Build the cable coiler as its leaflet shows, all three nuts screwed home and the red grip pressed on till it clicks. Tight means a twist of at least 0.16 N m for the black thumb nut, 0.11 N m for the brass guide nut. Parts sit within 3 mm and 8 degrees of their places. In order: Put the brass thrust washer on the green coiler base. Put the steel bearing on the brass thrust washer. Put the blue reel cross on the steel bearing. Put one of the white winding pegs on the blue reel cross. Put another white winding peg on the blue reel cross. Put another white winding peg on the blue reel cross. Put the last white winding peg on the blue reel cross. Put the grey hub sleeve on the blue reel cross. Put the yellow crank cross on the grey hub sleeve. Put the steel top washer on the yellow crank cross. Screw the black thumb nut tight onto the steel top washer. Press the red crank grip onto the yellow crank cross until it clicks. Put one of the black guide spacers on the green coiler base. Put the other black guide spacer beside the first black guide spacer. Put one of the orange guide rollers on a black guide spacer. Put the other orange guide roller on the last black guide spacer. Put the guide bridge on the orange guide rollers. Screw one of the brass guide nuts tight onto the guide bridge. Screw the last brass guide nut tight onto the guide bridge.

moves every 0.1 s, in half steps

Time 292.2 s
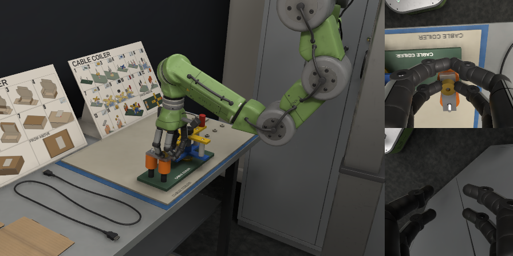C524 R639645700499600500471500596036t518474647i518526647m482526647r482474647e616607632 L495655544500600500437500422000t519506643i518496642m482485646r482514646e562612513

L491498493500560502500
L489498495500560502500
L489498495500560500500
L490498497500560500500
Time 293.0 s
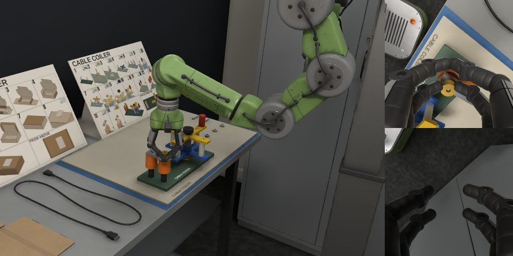C524 R639645700499600500471500596036t518474647i518526647m482526647r482474647e616607632 L491655542500600500400500500000t519506643i518496642m482485646r482515646e561607513

L491498505502562500500i500521487
L492498503500562502500
L492498503500560502500
L493498505500560500500
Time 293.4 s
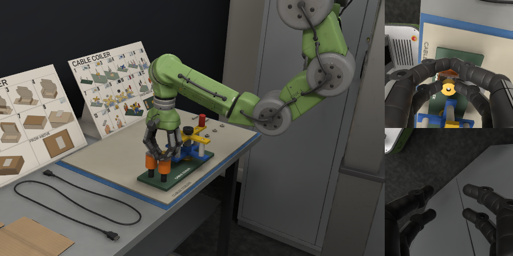C524 R639645700499600500471500596036t518474647i518526647m482526647r482474647e616607632 L489655543500600499410500544000t519506643i518496642m482486646r482514646e559605514

L495498507502560500500
L497498510502560500500t500485492m500532482r500468482
L501498512500556500500m500531483
L505498511500536500500m500530483
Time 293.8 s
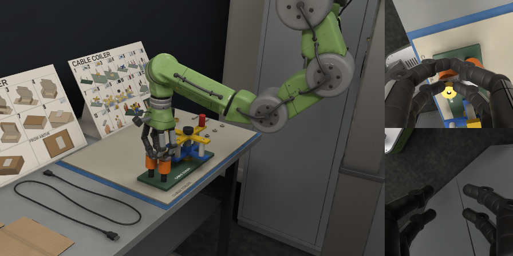C524 R639645700500600500471500596036t518474647i518526647m482526647r482474647e616607632 L486655543499600499435500576000t519506643i518496642m482489645r482513646e557604515

Lt500486492i500520488m500528484r500470483
Lt500487493i500519489m500526486r500472485
R506502501500500500500 Li500518489m500525486r500474485
Lt500488494i500517490m500524487r500475486
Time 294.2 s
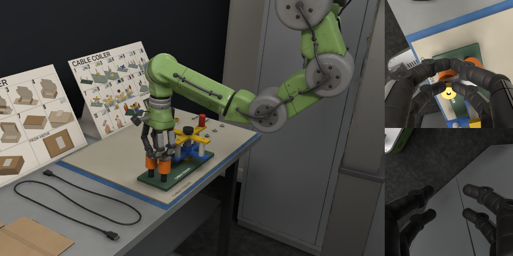C524 R639645700500600500471500596036t518474647i518526647m482526647r482474647e616607632 L486655543499600499437500578000t519506643i518496642m482489645r482512645e557603515

R502502504t500502500i500498500m500497500r500502500
R495502507500498500500t500504499i500494499m500495499r500505499 Lt500495497i500509495m500516492r500483491
R483504512500494500500t500502500i500498500m500498500r500502500 Lt500507501i500493502m500500499r500499498
R464510520500488500500 Lt500516503i500482504m500488502r500510501
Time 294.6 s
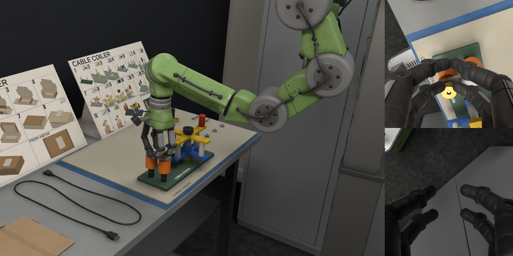C524 R636645702500600500468500595030t518477647i518523646m482523646r482477646e616607632 L486655543499600499437500578000t519510644i518494643m482487645r482514646e557603515

R445514529500482500500t500499500 Lt500516503i500481504m500487502r500511501
R420518536500476502500 Lm500488501r500510501
R398520539500470502500 L502498500m500495500r500505500
R385518532502468500500 L495492493m500499500r500501500
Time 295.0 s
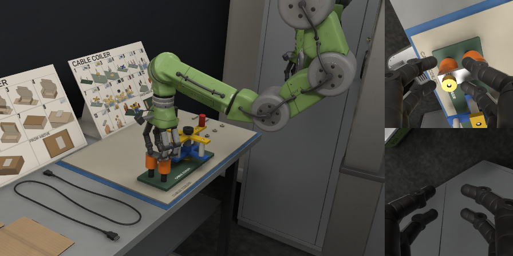C524 R617650710500600499450501586031t518476646i518523647m482524647r482476646e611608636 L488654545500600500437500578031t519524647i518477646m482475647r482525646e558603515

R380516525502468500500 L490484485502496500500
R379516517502468502500 L484478470502490500500
R380518511502468502500 L476474453500482500500
R382518504500470502500 L467480429500474500500
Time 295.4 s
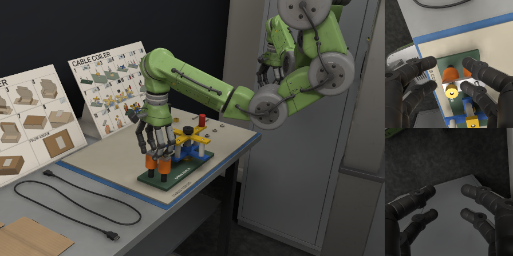C524 R590654714501600499431501572032t518476646i518523647m482524647r482476646e602608639 L483649537500600500430499571032t519524647i518477646m482476647r482524646e556602515

R381518498500470502500 L459486412500470500500
R380518490502470502500 L460490402500468500500
R379518483502470502500 L465492397498466500500
R382516474500470502500 L473494394498466500500
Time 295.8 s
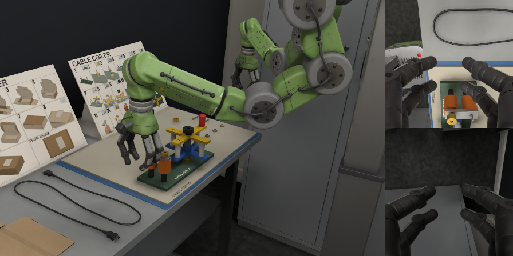C524 R563659712501600500416501554032t518476646i518523647m482524647r482476646e592607641 L475647516500600501414499551032t519524647i518477646m482476647r482524646e551600512

R383516470500470502500 L479494394498468500500
R385516464502470504500 L487494393498468500500
R388516457502470504500 L493494394498468500500
R391518449500470502500 L499494405498472500500
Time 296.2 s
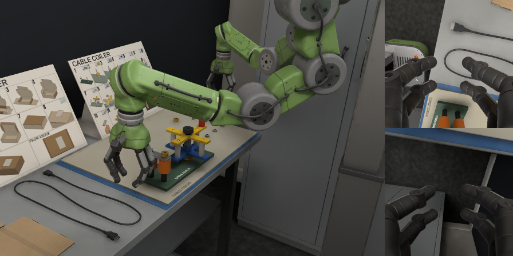C524 R538663704501600500406501534032t518476646i518523647m482524647r482476646e582606640 L472646493500600501404500529032t519524647i518477646m482476647r482524646e546599507

R392518445500470502500 L503494423498478500500
R394516438500472502500 L503496445498484500500
R399516434500472502500 L504498467500492500500
R402516427500472502500 L502498486500496500500
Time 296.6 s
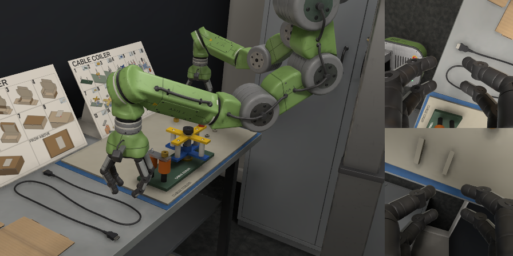C524 R515667690501600500401501513032t518476646i518523647m482524647r482476646e571604637 L472646483500600501402500520032t519524647i518477646m482476647r482524646e544599504

R408518425500472502500 L502498496
R423514431500476502500
R440510439498480502500
R461506458498486502500
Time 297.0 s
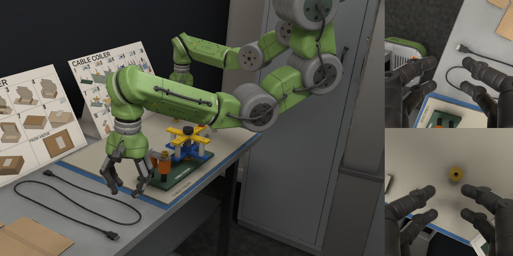C524 R498670676501600500400501496032t518476646i518523647m482524647r482476646e562601632 L472646483500600501402500519032t519524647i518477646m482476647r482524646e544599504

R479504474500492502500
R491500489
hold
hold
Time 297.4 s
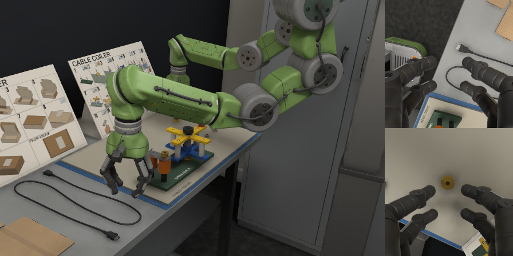C524 R496671673500600500400500493032t518476646i518523647m482524647r482476646e561601631 L472646483500600500402500519032t519524647i518477646m482476647r482524646e544599504

hold
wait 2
R504498502 L502498502
hold
hold
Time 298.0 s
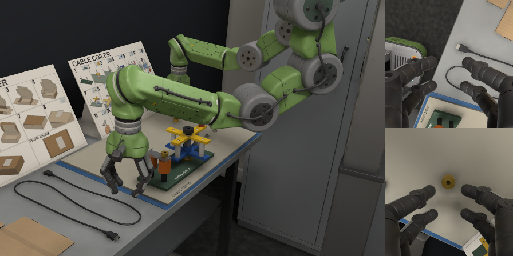C524 R496671674500600500400500493032t518476646i518523647m482524647r482476646e561601631 L472646483500600500402500519032t519524647i518477646m482476647r482524646e544599504

hold
R502510500e496512502 Le498508500
R502520500e496512502
R502528500e495504505
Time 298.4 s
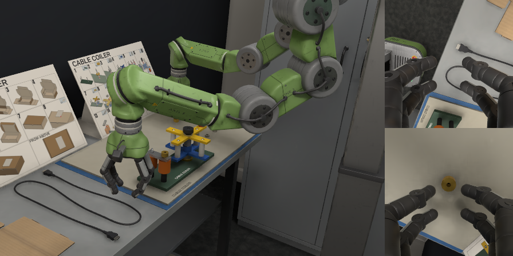C524 R496674674500600500400500493032t518476646i518523647m482524647r482476646e561603631 L472646483500600501402500519032t519524647i518477646m482476647r482524646e544600504

R500530500
R504528500
R502514500
R504508500
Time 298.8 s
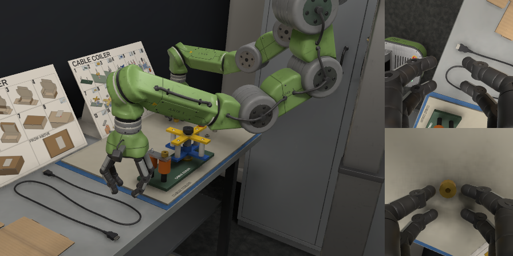C524 R496679674500600500400500493032t518476646i518523647m482524647r482476646e560602632 L472646483500600500402500519032t519524647i518477646m482476647r482524646e544600504

hold
R502498500
hold
Rt500502500i500497500m500497500r500502500
Rt500508500i500492500m500492500r500508500
Rt500512500i500488500m500488500r500512500
